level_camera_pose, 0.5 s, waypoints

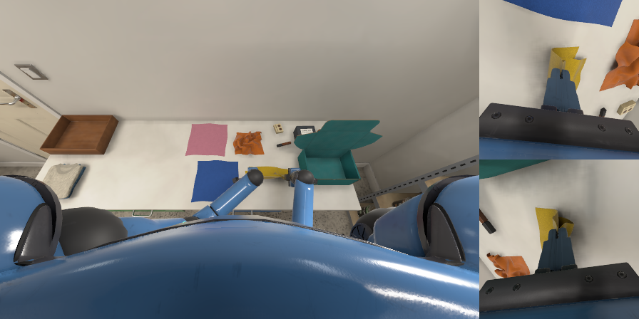R 277 851 325, 0 92 39, 0 39 -92, 2. L 66 851 327, 1 92 38, 1 -38 92, 2. Base. Head 0 63. Camera 916, 0 89 46, 100 0 0
R569713331500592539500539408002 L517713332501592538501462592002 B500500500 E500500

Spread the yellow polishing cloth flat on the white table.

R569718324500587550500550413000 L516718324501587549501451587000
